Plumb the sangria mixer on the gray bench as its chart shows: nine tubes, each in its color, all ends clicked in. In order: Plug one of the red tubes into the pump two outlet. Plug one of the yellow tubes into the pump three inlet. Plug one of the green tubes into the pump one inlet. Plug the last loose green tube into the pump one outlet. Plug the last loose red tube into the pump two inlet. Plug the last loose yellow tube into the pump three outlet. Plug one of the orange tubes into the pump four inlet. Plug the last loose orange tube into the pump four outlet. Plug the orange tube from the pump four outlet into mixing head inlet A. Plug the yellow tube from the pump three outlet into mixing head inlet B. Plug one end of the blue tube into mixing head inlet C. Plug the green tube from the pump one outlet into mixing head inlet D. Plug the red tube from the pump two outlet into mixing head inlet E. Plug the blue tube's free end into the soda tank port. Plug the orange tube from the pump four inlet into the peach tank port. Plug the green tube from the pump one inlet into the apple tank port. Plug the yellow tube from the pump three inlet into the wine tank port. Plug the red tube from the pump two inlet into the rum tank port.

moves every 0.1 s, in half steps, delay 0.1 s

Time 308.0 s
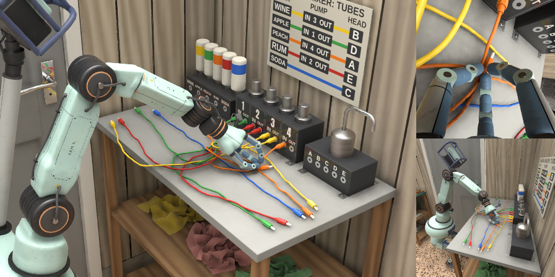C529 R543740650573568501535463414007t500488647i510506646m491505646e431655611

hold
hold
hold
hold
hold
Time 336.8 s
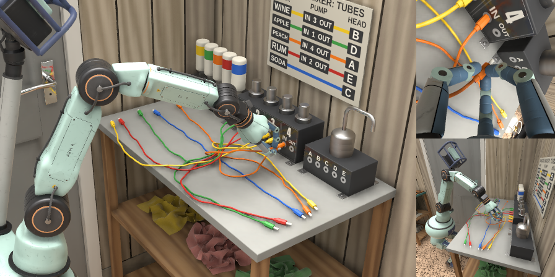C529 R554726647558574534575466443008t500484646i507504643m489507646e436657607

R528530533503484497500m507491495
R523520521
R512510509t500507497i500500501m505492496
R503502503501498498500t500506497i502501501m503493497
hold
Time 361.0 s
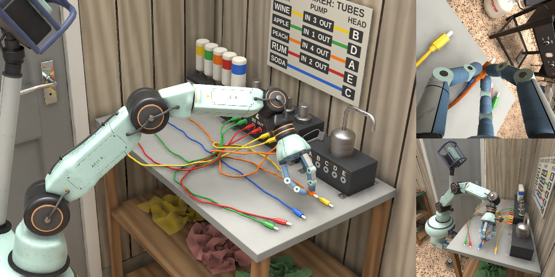C529 R573727595538569439445464425010t500485646i508505644m487508647e464677612

R489476513507462504500t500508497i496498498m508492495
R490478517505464505500t500508496m509491494
R488482519505464505500
R489484523506464507500i499499499
R487486525506464507500t500507497i500499500m508492495
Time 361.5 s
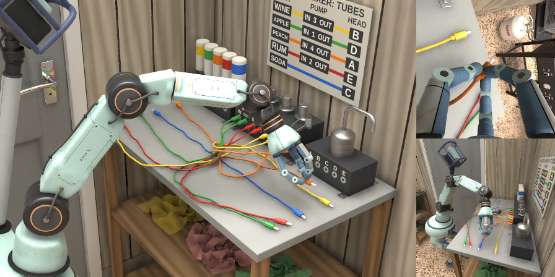C529 R570720600554574460478466408007t500486646i505503642m487507646e451665608

R488490529503462505500t500508496i499499499m509491494
R489492531503462505500t500507497i500499500m508492495
R489496533503464505500t500508496i499499499m509491494
R490502535501464504500
R490506537500462500500t500507497i500499500m507492495
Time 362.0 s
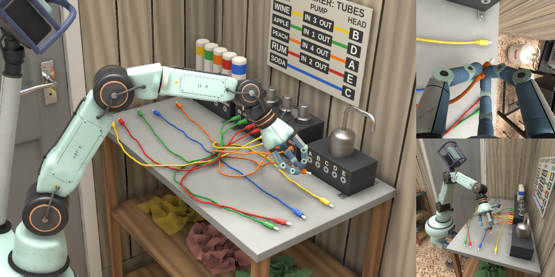C529 R567718608560578482513468406007t500486646i506503642m487507646e444660606

R489508540502462500500i499499500m508491495
R491512539501462498500t500508496m509491494
R493516539501462496500
R495520540501464496500i499499499m508491494
R497522542501464496500
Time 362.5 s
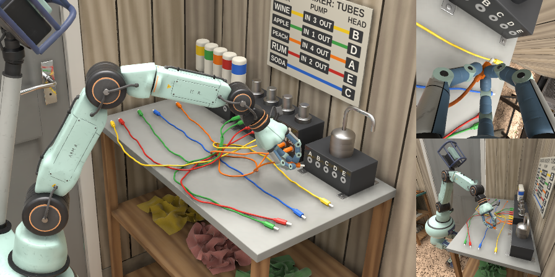C529 R565721620564577504544468416007t500486646i505503643m488507646e440657605

R501524541503464493500t500507496i501500500m507492495
R507528539503464493500t500508496i500499500m508491495
R515530540503464493500
R524526540503468493500i499499499
R527524535503474495500m508490494
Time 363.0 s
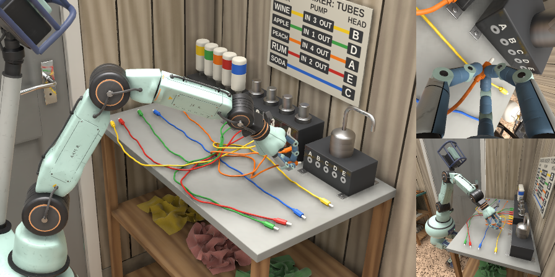C529 R566728631563573526567465435007t500486645i506503643m487508646e443659605

R525520529501480498500
R521514520502486500500
R511506510502492500500t500506497i502502502m505492496
hold
R500500500
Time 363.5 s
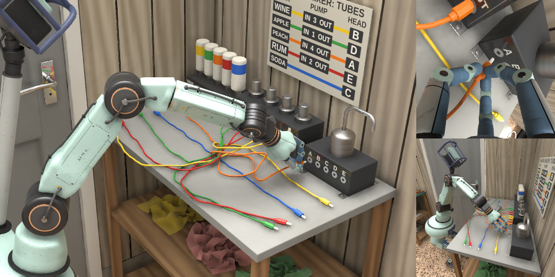C529 R572732638559572537577465446007t500486645i506503642m487507646e451664606

Ri499500499m506493496
Rt500503499i501501500m504495498
hold
hold
hold
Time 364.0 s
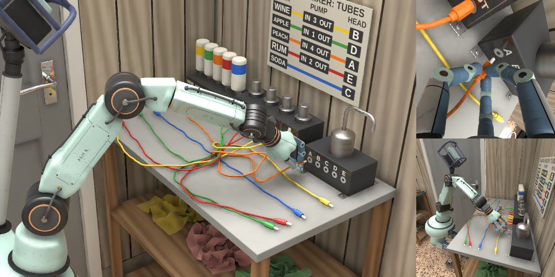C529 R572732638559572537577465446010t500486646i508505644m487508647e452664606

R508498506500502498500
R515498513504504499500
R515500511512502506500
R513500503519500512500
R513498501524500515500
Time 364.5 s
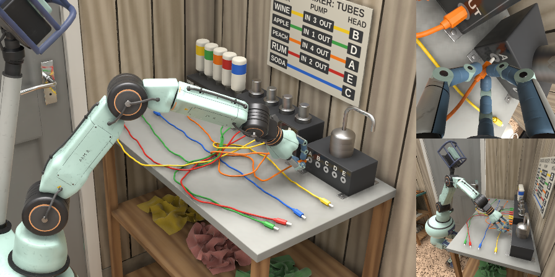C529 R574732640559571539576468444010t500485646i508505644m487508647e454666606

R509500502520500514500
R505500503500500500500t500505498
R502502508480500486500
R498502511470500478500i499499500m505494497
R500502508468500477500t500506497i498498499m507494496
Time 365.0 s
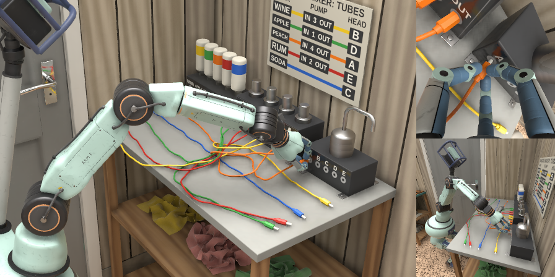C529 R576732640555571545578477441010t500485646i508505644m487508647e456668605

R500502508466500477500t500507497i497498498m508493495
R500502508471502480500i496498498m509492495
R503500505495502495500t500508497i496498498m510492494
R506500501517500512500
R510500498522498515500t500508496
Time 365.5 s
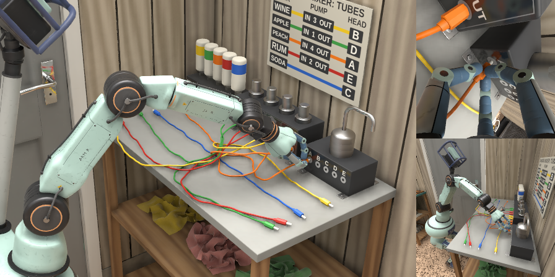C529 R576732642567569527571451450008t500486646i506503643m487507647e452665609

R506500501519498510500i498499499
R504500501512500506500
hold
hold
R500500502t500506497i499499499m507493495
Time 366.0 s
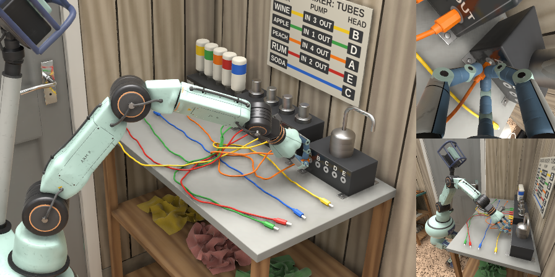C529 R577732642561570537575465444007t500486645i506503643m487508646e455667607

R498500499t500502499i499500500m503498499
R497500497t500499500i501501500m499500500
R495500495500498500500t500497500i503501500m498501500
R490500492501496498500t500498500
R485500487501494496500
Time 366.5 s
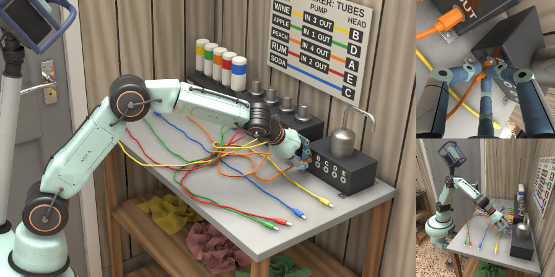C529 R576732641560570538576464445011t500484646i507504642m486509647e454667607

R483500488501494496500
R485500489501494498500i503502501m499500500
R492500494502496500500t500499501i505503503
Ri506504503
Rt500499501i505503503
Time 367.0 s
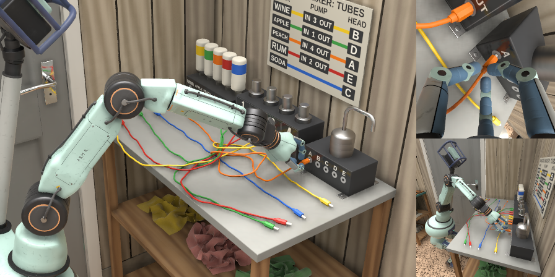C529 R572732638560568542577463448016t500483646i511506644m485509647e451664605

Rt500499500i503502502
Rt500505500i498499501m504497500
R500502498
R498502499t500505500i496498500m504497500
Rt500505500i496498500m505497500
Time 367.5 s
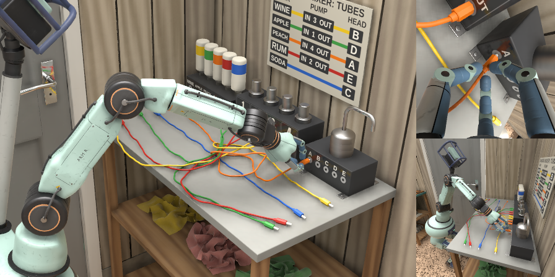C529 R572732638560568542577463448012t500487647i513507646m487507647e451664605

Rt500505500i496498500m505498500
Rt500505500i496498500m505497500
Rt500505500i496498500m506497499
R502500500502500501500t500506499i496498500
R504500501507500504500t500507499i495498500
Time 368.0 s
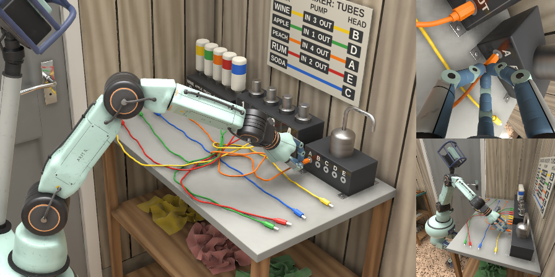C529 R572732638560568542577464448003t500491648i508504647m491505648e451664605

R507498503508500506500t500503499i495497500m503498499
R510498506507500504500i495496499
R515498511t500510495i491494494m511493494
R517500512500498500500
R513500513490498494500
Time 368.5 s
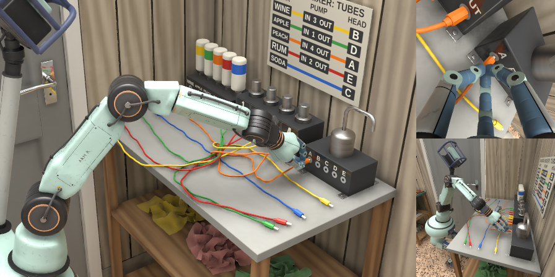C529 R574732639558568545578469446000t500492648i505503648m492504648e454666604

R514498517483500488500
R512500518479502482500
R512502516482502484500
R511502510497500497500
R513502505512500507500
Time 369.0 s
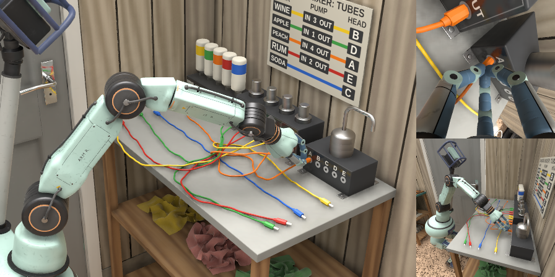C529 R575731641564568535575454452000t500492648i504503647m490504648e452665607

R506500499516500509500m512495494
R499498496512500506500
R497498497
R498498499502500500500
Rt500509496i491494495m511494494
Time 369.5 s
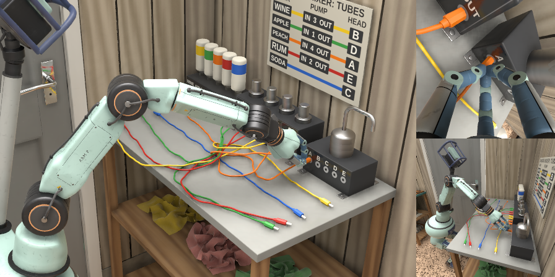C529 R575731640560568541577463449000t500494648i505504647m493504648e453666605

Rt500510495i490493494m512493493
hold
Rt500509495m511494493
Rt500510494i490492493m512493492
Rt500511494i488492492m513492492
Rt500509495i490493494m511494493
Rt500505497i496496497m506497496
Rt500503498i498497498m504498497
R498498499t500495499i504502499m498501499
R495496497t500487499i511506499m491505499
R490494494t500485499i513507500m489506499
R488490491m490506500
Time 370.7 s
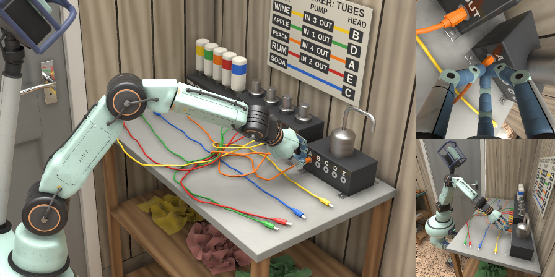C529 R574730640560568542577463448005t500489647i508506646m491505646e452665605

R483482488t500495500
R480480486500504500500
R483480488500512500500i500499500m500501500
R482478486499520502500t500501500i500499500
R479476482499526504500
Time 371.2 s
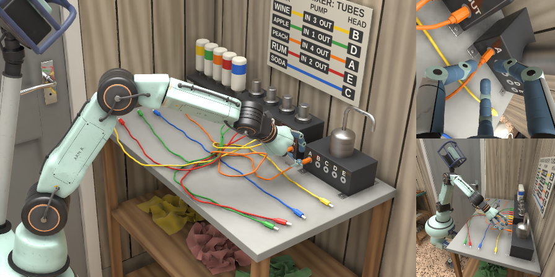C529 R570726637561568540576463446028t500478646i519512647m481511646e447661604

R480474478499530504500
R484474477497530505500
R486476476497530505500
R490478476497530507500
R494478473498532509500
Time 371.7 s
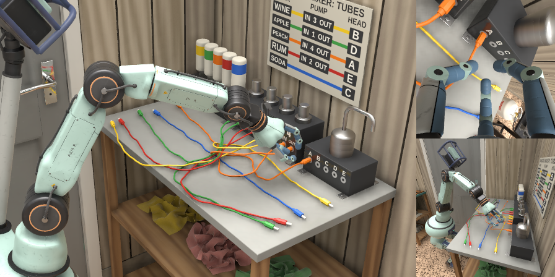C529 R565719630567571521560465428027t500479646i519511647m481511646e438656605

R500480471498534509500
R503482469497536507500
R507488468499538506500
R512492471499538506500
R515498474499538504500
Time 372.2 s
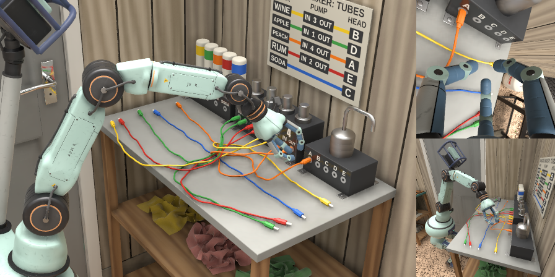C529 R565714622566575501539467414027t500479646i519511647m481511646e439657606

R517504478500538502500
R518508481500536498500
R521514483497536497500
R524518486497536495500
R526524490496538493500
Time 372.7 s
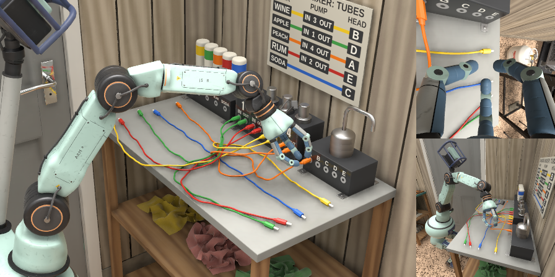C529 R569715615561576479508468406027t500479646i519511647m481511646e447662609

R527528492496536493500
R529534493496536493500
R531540493494536493500
R534546494492534494500
R531548493495532495500
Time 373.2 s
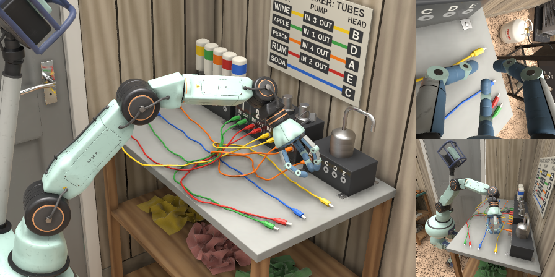C529 R576722612554572457474465410026t500479646i519511647m481511646e460674614

R527544494497526497500
R523538495498518499500
R516528496498512499500
hold
hold
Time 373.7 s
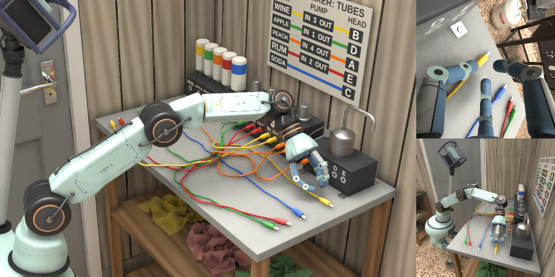C529 R583734609544568442451464421027t500479646i519511647m481511646e473692618

hold
hold
R508504492
R514508482
R514512480
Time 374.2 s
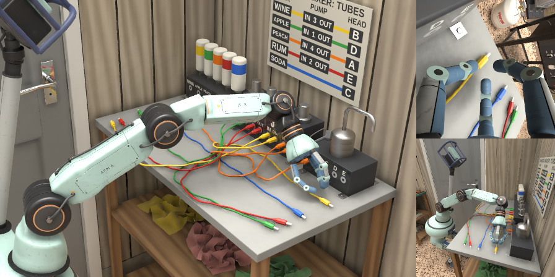C529 R584734609544568441451463421027t500479646i519511647m481511646e474693618

R512516483
R508518490
R503520497
R500518500
R500516500
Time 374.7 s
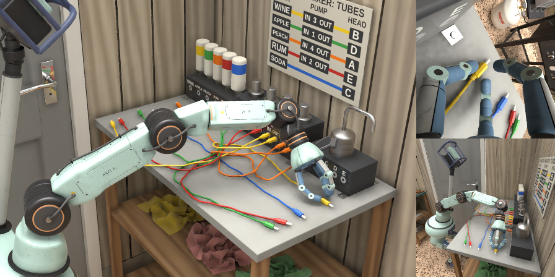C529 R587739605544568441451463421027t500479646i519511647m481511646e476696617

R502508500
hold
hold
R500504500t500504500i496497500m504497500
R500506500m508495500
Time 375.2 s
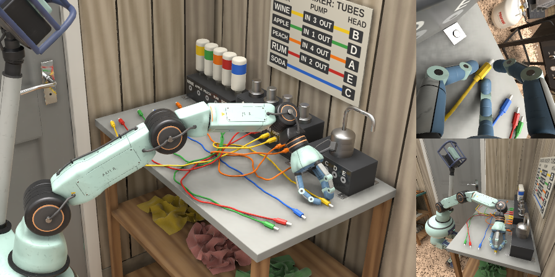C529 R587741605544568441451463421026t500479646i519511647m482511646e476696617

R500506500t500504500i495497500m506496500
R500506500t500504501i495498500
R500506498t500499501i495498500m500500499
R500508498t500501500i496498498m505497498
Rt500503498i494496496m509493495
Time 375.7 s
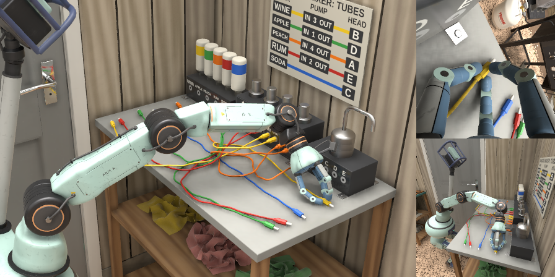C529 R587741605544568441451464421014t500485646i512507647m486509647e476696617

Rt500506497i492495494m512492494
Rt500506497
R500504498t500507497m510491494
R500494498i496498498
R500484498
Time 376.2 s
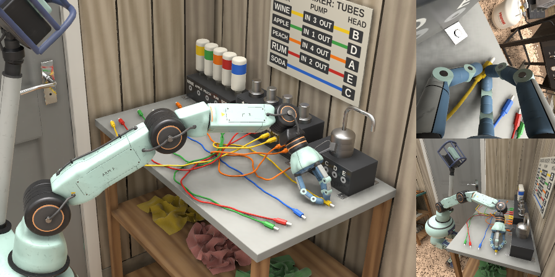C529 R587742605544568441451464421007t500486645i507504643m489508646e476696617

R500470500t500506497i499500500m507491495
R500464500t500505498i501501502m505492497
R500470500
R500478500i501501501
R500488500t500504498i501501500m504493497
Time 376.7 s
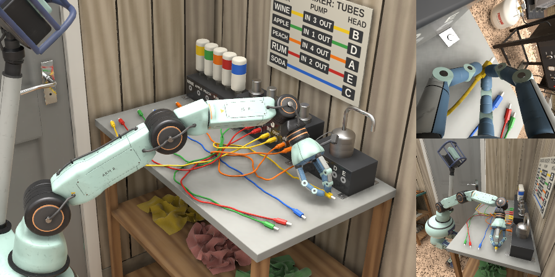C529 R587734605544568441451464421008t500485646i507504644m489508647e476696617

Ri502501500m503494497
Ri501501500
hold
R500498500
R498490499500494500500
